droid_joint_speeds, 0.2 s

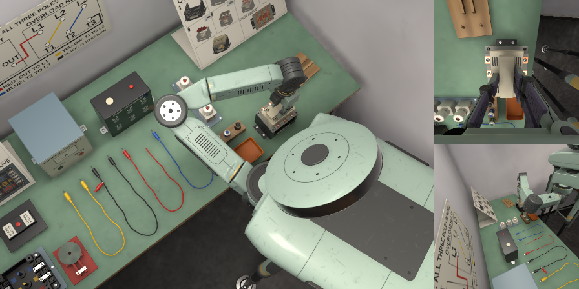R joints 0 104 72 132 68 93 -25, 345 -310 121, 0 0 -100, -94 33 0, 30. Torso joints 618. Base. Camera 180 390 1623, 17 -30 -94, -84 -54 2

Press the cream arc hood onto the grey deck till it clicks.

[0.00, 0.00, 0.00, 0.00, 0.00, 0.00, 0.00, 0.68, 0.000, 0.000, 0.000, 0.00]
